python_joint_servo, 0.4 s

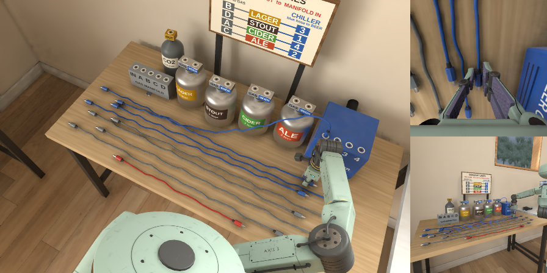R joints 67 117 -110 93 -62 71 -70, 726 -218 801, 0 0 -100, 100 -6 0, 15. Torso joints 574. Base. Camera 89 -82 1950, 47 23 -85, 46 -89 1
arm.servo_j([1.166, 2.050, -1.918, 1.621, -1.081, 1.240, -1.229])
arm.gripper.move(0.015)
torso.move(0.574)
base.move(0.000, 0.000, 0.000)

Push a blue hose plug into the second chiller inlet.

arm.servo_j([1.208, 1.915, -1.757, 1.394, -0.870, 1.544, -1.547])
arm.gripper.move(0.000)
torso.move(0.575)
